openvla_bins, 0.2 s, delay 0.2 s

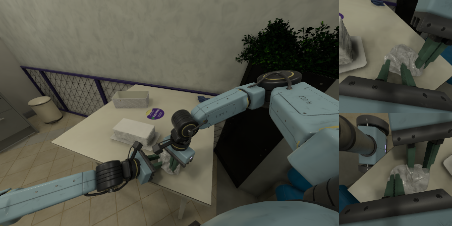R 14 213 449, -15 86 48, -68 -44 58, 2. L -37 202 490, 69 8 72, 62 46 -64, 29. Camera 473, 0 -80 -60

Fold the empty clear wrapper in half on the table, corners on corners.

128 129 129 128 128 128 7 128 128 128 128 128 128 68
